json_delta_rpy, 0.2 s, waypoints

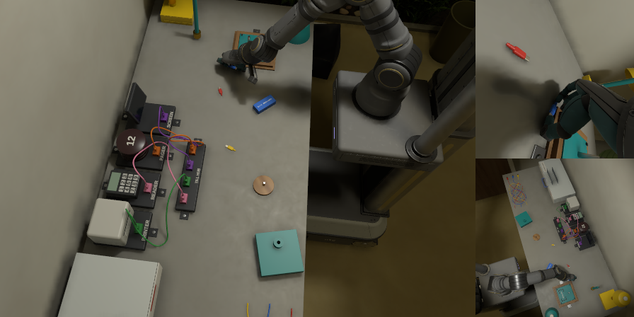R 510 -109 -2, -7 -29 -95, 97 -24 0, 18, tips 13 18 90, 14 60 90, 6 37 60. Base. Camera 439 741 1047, 1 -44 -90, -99 -11 4

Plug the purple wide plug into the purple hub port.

{"arm": {"position": {"x": -0.3, "y": 0.4, "z": -0.2}, "rotation": {"roll": 0.0, "pitch": 0.2, "yaw": 0.0}, "grip": 0.04, "thumb": {"thumb_x": 0.0, "thumb_y": 2.1, "thumb_z": 0.2}, "index": {"index_x": -0.1, "index_y": -3.7, "index_z": 0.3}, "middle": {"middle_x": 0.0, "middle_y": 0.0, "middle_z": -3.0}}, "base": {"forward": 0.0, "left": 0.1, "turn_left": 0.0}}
